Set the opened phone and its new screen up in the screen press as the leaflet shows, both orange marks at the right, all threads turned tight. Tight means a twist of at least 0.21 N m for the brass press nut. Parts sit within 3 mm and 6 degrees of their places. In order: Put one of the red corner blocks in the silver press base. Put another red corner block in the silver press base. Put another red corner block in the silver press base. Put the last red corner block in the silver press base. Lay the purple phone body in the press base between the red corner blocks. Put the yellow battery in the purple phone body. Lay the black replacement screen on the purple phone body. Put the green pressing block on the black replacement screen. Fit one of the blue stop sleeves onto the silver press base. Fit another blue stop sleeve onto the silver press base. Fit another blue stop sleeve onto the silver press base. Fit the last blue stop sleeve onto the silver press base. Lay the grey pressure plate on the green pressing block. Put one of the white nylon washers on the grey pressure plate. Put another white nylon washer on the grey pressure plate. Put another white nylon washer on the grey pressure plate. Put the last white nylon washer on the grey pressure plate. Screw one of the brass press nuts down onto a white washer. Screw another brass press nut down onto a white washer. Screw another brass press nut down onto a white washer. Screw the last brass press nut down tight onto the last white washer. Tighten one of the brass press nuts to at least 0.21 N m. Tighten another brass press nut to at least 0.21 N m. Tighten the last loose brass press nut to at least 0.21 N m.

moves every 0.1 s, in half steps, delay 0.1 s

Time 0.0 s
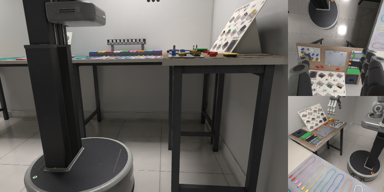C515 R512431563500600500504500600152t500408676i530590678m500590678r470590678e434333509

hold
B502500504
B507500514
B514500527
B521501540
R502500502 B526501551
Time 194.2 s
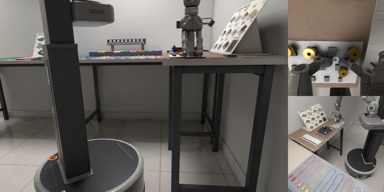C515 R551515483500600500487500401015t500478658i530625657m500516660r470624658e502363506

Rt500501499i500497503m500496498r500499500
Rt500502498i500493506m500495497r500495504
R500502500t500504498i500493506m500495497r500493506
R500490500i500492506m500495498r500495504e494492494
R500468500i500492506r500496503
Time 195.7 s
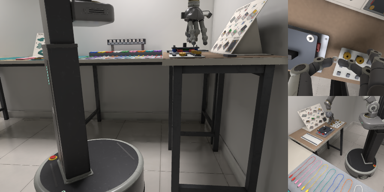C515 R563500528500600500514500401014t500478658i530601673m500515660r470605672e495359528

R533488622500478500500
R533490620502478500500
R533494618502480498500
R532496612500480498500
R525506590500484500500
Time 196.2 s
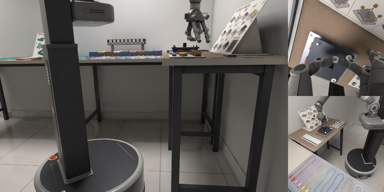C515 R573497561499600500535500406014t500478658i530600674m500515660r470605672e498368542

R515522553502490500500e517534515
R507526522e514520503
hold
hold
hold
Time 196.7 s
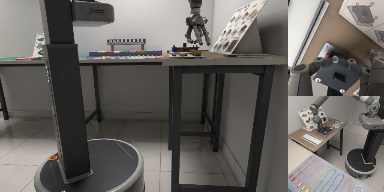C515 R577501575499600500543500409014t500478658i530600674m500515660r470605672e501376547

hold
hold
hold
hold
R500502500500500498500
R500504500500500496500
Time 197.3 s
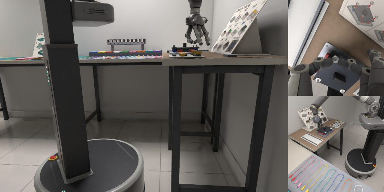C515 R577501575499600500542500409014t500478658i530600674m500515660r470605672e501375547

R498504500
R498506500
R500510500
R500510500
R500508500
